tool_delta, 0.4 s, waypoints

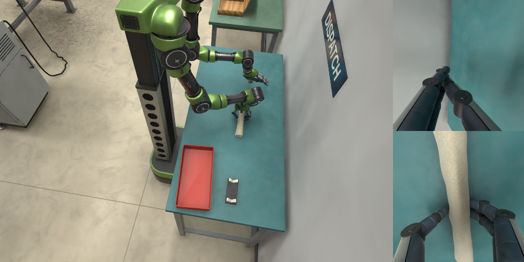R 289 1323 921, 9 100 -2, 98 -9 -20, 36, tips 0 -27 145, 12 26 147, -12 26 147. L 438 1260 1147, 76 63 -15, -62 78 12, 0, tips 0 -25 141, 12 -25 157, -12 -26 158. Base. Camera 2192, 0 85 52, 100 0 0

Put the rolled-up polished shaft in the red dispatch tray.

R500500501500500500479t500508500i500492500m500491500 L500500500t500488491i500510499m500511499 B500500500
